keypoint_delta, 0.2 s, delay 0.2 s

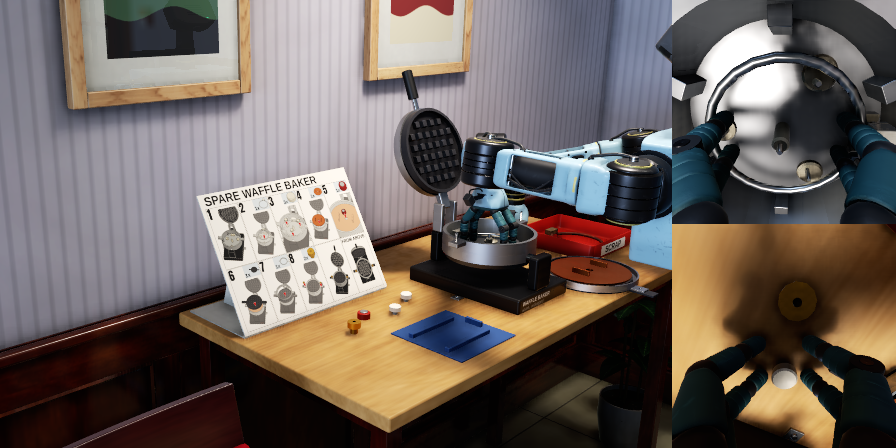R 460 645 1976, 0 100 0, 97 0 -23, 32, tips 18 -24 131, 19 24 131, -19 24 131, -19 -24 131. L 361 552 1769, 3 100 -4, -69 5 72, 95, tips 19 57 132, 19 -54 132, -19 -54 132, -19 56 132. Base. Camera 664, 0 28 96, 100 -1 0

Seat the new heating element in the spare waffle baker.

R500500500504500499495500501t500500500i500500500m500500500r500500500 L501493499490503509513498486t501517494i500477491m500462481r500526489 B500500500
